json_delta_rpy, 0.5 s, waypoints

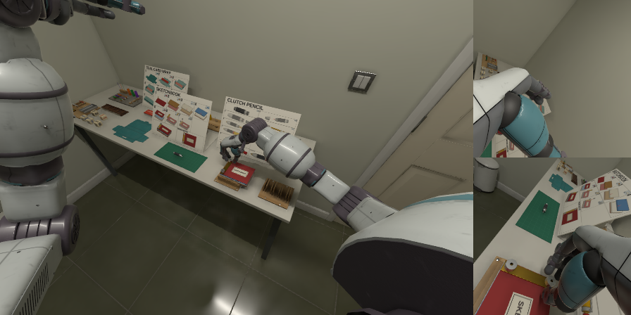R 702 -244 82, 0 -2 -100, 84 54 -1, 22, tips 22 37 153, 34 79 155, 9 80 155. L 716 17 692, 47 -83 -30, -86 -51 4, 119, tips 21 14 152, 30 -130 154, 6 -130 154. Base. Head -22 46. Camera 103 -31 748, 64 -26 -72, -38 -93 0

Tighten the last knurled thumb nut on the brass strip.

{"right": {"position": {"x": 2.4, "y": -1.3, "z": 0.5}, "rotation": {"roll": 1.0, "pitch": 0.4, "yaw": 55.0}, "thumb": {"thumb_x": 0.0, "thumb_y": 0.3, "thumb_z": 0.1}, "index": {"index_x": 0.0, "index_y": -0.3, "index_z": 0.0}, "middle": {"middle_x": 0.0, "middle_y": -0.3, "middle_z": -0.5}}, "left": {"position": {"x": 0.6, "y": 0.8, "z": -0.3}}, "head": {"pan": -0.1, "tilt": 0.0}}
